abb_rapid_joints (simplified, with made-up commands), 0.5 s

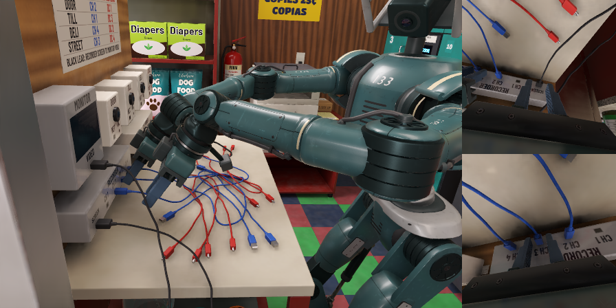R joints 89 -7 -99 39 -111 61 -125, 698 27 87, 58 0 -82, 1 100 0, 29. L joints 94 43 -94 94 -115 67 -124, 615 207 135, 57 -2 -82, 1 100 -1, 29. Torso joints 399. Base. Camera 509 766 456, -8 -92 -38, -100 7 4
T_ROB_R: MoveAbsJ [89.4,-6.7,-99.3,39.4,-111.5,60.8,-124.7], v10, fine, tool0;
T_ROB_R: g_MoveTo 28.8;
T_ROB_L: MoveAbsJ [94.5,43.5,-94.1,93.8,-114.7,66.6,-123.9], v10, fine, tool0;
T_ROB_L: g_MoveTo 28.8;
Set_torso [398.9];
Set_base [0.0,0.0,0.0];

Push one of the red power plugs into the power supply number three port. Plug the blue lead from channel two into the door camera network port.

T_ROB_R: MoveAbsJ [92.5,-2.5,-100.1,50.2,-112.8,65.7,-115.4], v100, fine, tool0;
Set_base [0.2,0.0,0.0];
